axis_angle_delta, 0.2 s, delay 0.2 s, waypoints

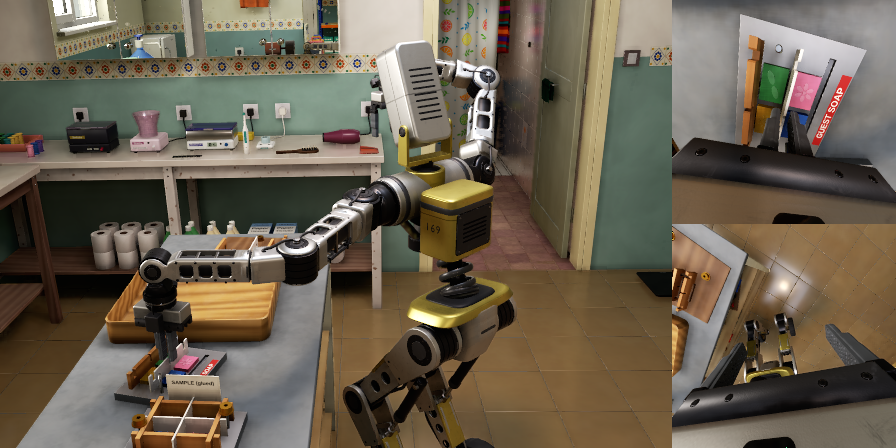R 356 -190 364, 0 0 -100, 0 -100 0, 110. L 122 731 63, 0 0 -100, -85 -53 0, 12. Base. Camera -1089 1286 831, 71 -61 -35, -66 -75 -3

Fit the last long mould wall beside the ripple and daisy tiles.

right position: 0.0 0.0 0.0
left position: 2.7 -4.3 4.2; rotation: -0.38 0.05 0.92 0.5; gripper: 2.4
base: 0.0 0.0 0.0
